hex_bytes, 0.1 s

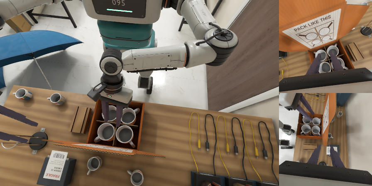R -335 434 37, 34 91 -24, -24 -16 -96, 40. L -99 552 89, -10 86 -50, -94 7 32, 40. Base. Camera 1559, 2 94 35, 100 -2 0

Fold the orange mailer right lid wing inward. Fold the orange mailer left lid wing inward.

81C82A84F81C8037A0B0B85E70A79579280B93AB03800800800
